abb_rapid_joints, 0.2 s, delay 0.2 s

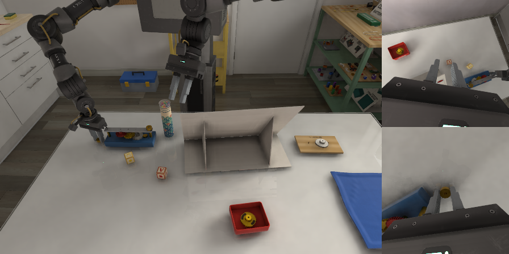R joints 72 35 -121 86 -48 -12 -35, 473 -309 16, 0 0 -100, -8 -100 0, 25. L joints 104 25 -106 125 -70 -31 -8, 540 124 344, 56 -16 -81, -28 -96 0, 29. Torso joints 825. Base. Camera 1126 356 758, -72 -24 -65, -27 96 -5
T_ROB_R: MoveAbsJ [72.4,34.9,-120.5,85.9,-48.4,-11.6,-35.0], vmax, fine, tool0;
T_ROB_R: g_MoveTo 24.6;
T_ROB_L: MoveAbsJ [103.9,25.0,-105.7,125.0,-69.9,-30.7,-8.2], vmax, fine, tool0;
T_ROB_L: g_MoveTo 29.2;
Set_torso [825.4];
Set_base [0.0,0.0,0.0];

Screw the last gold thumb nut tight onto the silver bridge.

T_ROB_R: MoveAbsJ [75.3,35.4,-121.8,89.1,-49.4,-11.2,-42.0], vmax, fine, tool0;
T_ROB_R: g_MoveTo 20.7;
